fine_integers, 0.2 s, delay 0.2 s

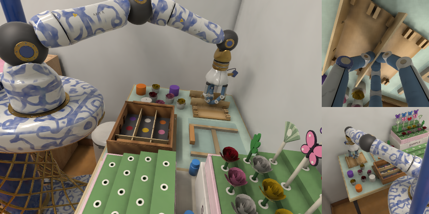R 623 258 838, 0 0 -100, 2 -100 0, 0, tips 0 -9 146, 6 4 145, -5 4 146. Base. Camera 441 -452 1247, -3 83 -55, 99 9 8
62346,25812,83798,-31403,-334,-9,0,0,-899,14633,561,418,14503,-491,414,14601,0,0,0

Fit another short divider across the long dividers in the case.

62375,25831,86455,-31407,-334,-12,2359,0,1335,13228,-1934,-1140,12343,2059,-1160,12359,-3,-15,1
